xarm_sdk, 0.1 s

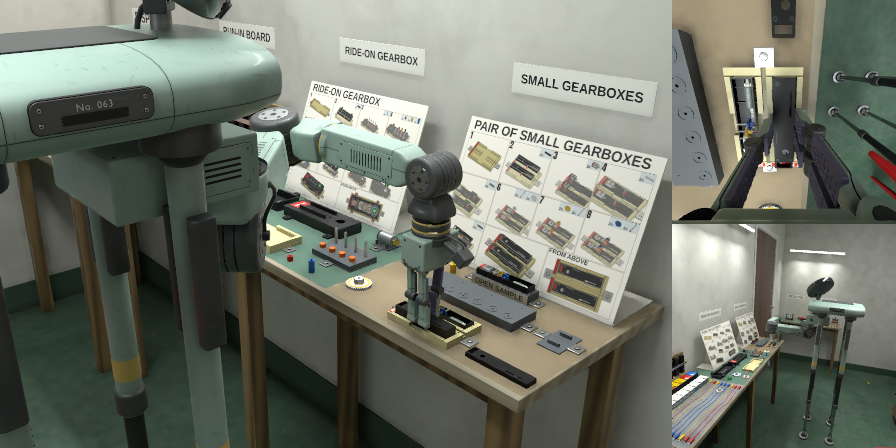R 539 -117 38, 0 1 -100, -100 0 0, 24. Base. Camera -261 -836 628, 59 71 -37, 77 -64 -1
arm.set_servo_cartesian([539.0, -117.2, 38.2, -180.0, 0.5, -90.2])
arm.set_gripper_position(169)
base.move(0.0, 0.0, 0.0)

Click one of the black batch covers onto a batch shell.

arm.set_servo_cartesian([539.0, -117.2, 36.7, -180.2, 0.6, -90.2])
arm.set_gripper_position(106)
base.move(0.0, -0.2, 0.0)
